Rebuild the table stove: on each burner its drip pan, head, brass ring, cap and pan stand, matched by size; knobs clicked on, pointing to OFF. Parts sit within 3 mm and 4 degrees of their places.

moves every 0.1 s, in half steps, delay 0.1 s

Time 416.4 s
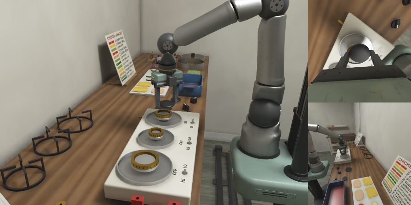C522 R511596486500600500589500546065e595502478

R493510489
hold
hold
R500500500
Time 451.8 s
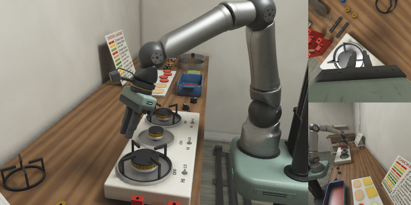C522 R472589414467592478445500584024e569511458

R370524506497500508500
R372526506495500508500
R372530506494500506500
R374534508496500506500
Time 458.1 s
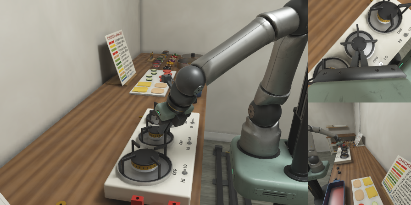C522 R506598439472586542584500555006e599509443

hold
hold
R500500500500500500511
hold
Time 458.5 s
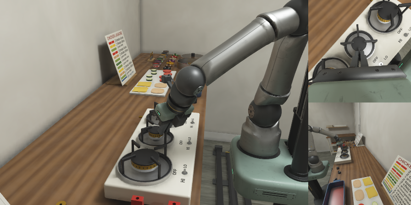C522 R506598439472586542584500555006e599509442

hold
hold
R500496500
R502476502
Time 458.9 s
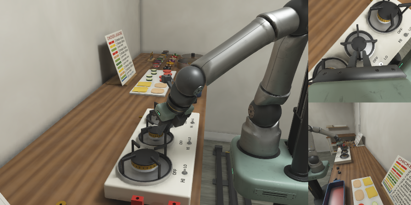C522 R506598439472586542584500555017e599509443

R503454508498500498500
R511448533496502496500
R519454559494502496500
R521466569492502495500
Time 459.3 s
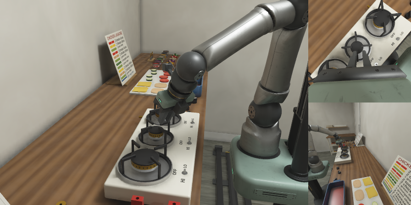C522 R509588446474588539584500554017e600504460

R519484567492502495500e456490678
R517494567494502494500e464506655
R519494567494502494513e488514621
R526500580491502493500
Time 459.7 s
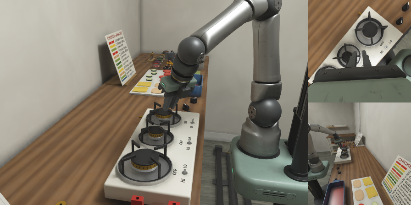C522 R513585460478591534584500554019e593504494

R534506604487502491500
R537512617485502491500e531546644
R538518619487502491500e543554631
R535522618487504491500e553558610
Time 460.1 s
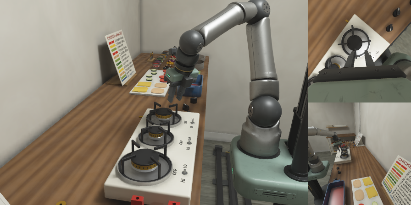C522 R520588485484596525585500552030e600514525

R537526615487504491500e560562594
R537530615487502491500e563562581
R535534616485502491500e564564569
R535536614487504491500e561562557
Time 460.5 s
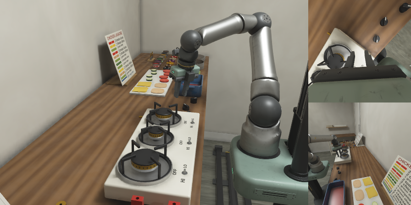C522 R528594510491599514586501551030e614528544

R535540612487504491500e558562548
R533546608487502491500e551560540
R530552602489502493500e543558535
R527554584492502495500e532548528
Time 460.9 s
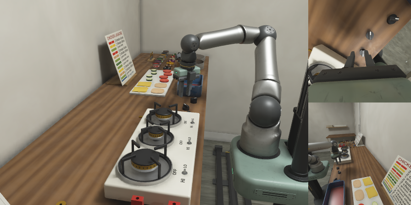C522 R536604534497600504587500549030e625542554

R521552565494502494500e522538522
R511544541496500496500
R506534522
R503520508
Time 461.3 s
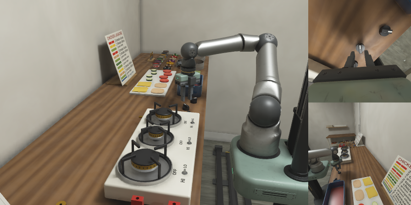C522 R539614544500600500588500548030e628549557

hold
hold
hold
hold
R500512500
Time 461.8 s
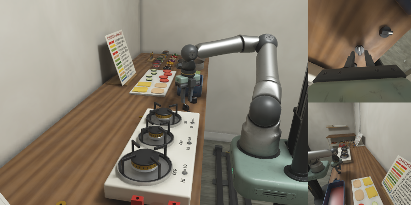C522 R539615544500600500588500548030e628549557

R500522498
R500524498
R500520500e497512508
R500516500
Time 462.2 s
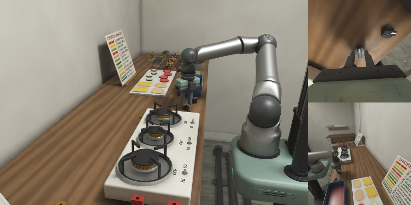C522 R539620544500600500588500548030e628550558

R498512500
hold
hold
R500500500500500500470
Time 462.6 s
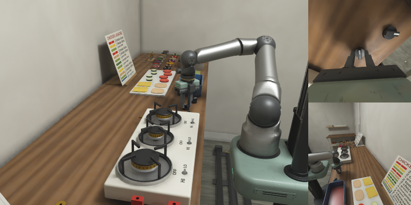C522 R539621544500600500588500548030e627551559

hold
hold
hold
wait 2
R501476492500498500500
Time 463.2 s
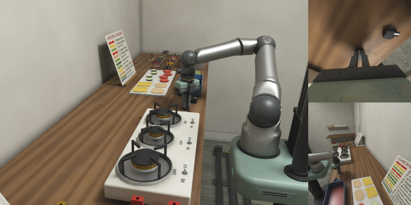C522 R539621544500600500588500548011e627551559

R500452478500492500500
R498440444500478500500e491480489
R495440410500466500500e477482494
R495446388500458500500e463478495
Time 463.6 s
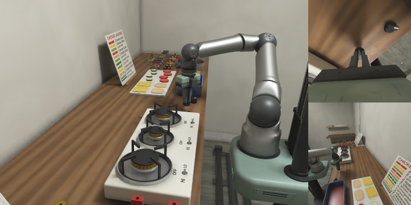C522 R538609533499600501579500561011e626546557

R494454380498456498500e452478496
R494464376498454498500e437478495
R494468374498452500500e427478494
R494476376498452500500e419476490
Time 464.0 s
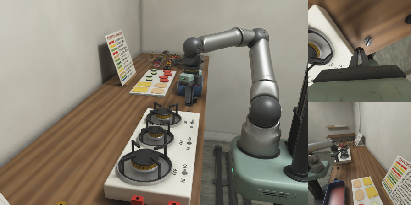C522 R537601506500600501553500585011e613541555

R492484380498454500500e412474483
R494492394500460500500e418476478
R495500414500468500500e430480477
R498510444498480500500e451490486
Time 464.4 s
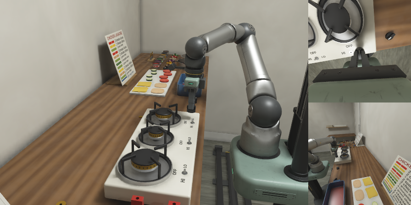C522 R536599483500600501526499597011e596535551

R500516470498490498500
R501512488498496500500
hold
R500500500500500500500
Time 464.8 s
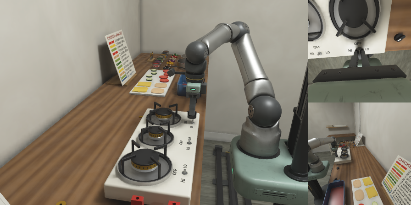C522 R536601479500600500521500598011e592535550

hold
hold
R504504496
R505508492
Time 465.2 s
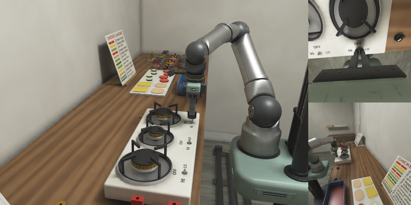C522 R536601479500600500521500598011e592534549

R504510494
R500510498
R500510500
R500512500
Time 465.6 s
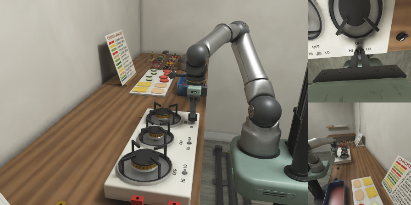C522 R537603478500600500521500598011e591534549

R500512500
R500512500
hold
hold
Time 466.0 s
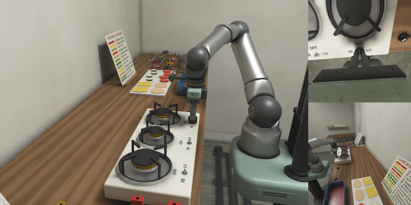C522 R537606478500600500521500598011e591534549

hold
R500510500e494506504
R500518500
R500526500
R500530500
